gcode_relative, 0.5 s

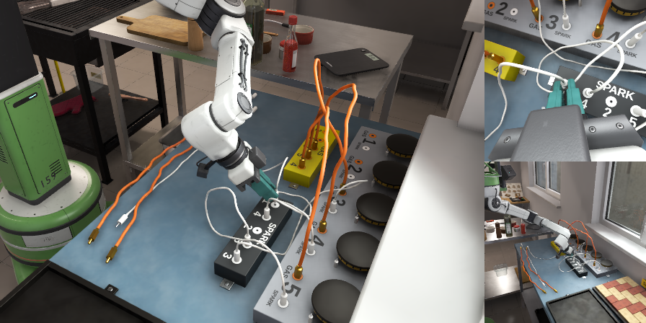R 866 -59 76, 53 30 -79, 50 -87 0, 11. Base. Camera 1152 -726 721, -37 70 -61, 88 48 1

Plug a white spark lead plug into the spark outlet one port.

G91 G1 X0.2 Y0.2 Z-10.9 A0.0 B0.0 C0.0 S0.0
